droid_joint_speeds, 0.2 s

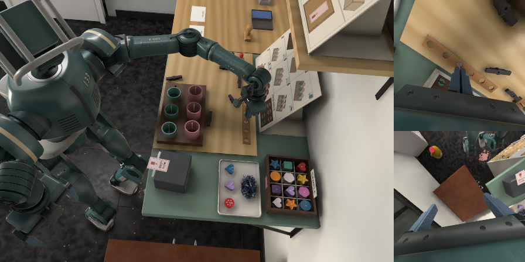R joints -8 131 34 99 -45 101 -151, 356 -322 317, 0 0 -100, 0 100 0, 110. L joints 93 41 -92 53 -88 92 -118, 595 372 59, 0 0 -100, -76 65 0, 2. Torso joints 369. Base. Camera 719 -362 1031, -23 49 -84, 88 48 4

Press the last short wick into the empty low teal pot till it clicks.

[0.00, 0.00, 0.00, 0.00, 0.00, 0.00, 0.00, 0.00, 0.00, 0.00, 0.00, 0.00, 0.00, 0.00, 0.00, 1.00, 0.000, 0.000, 0.000, 0.00]
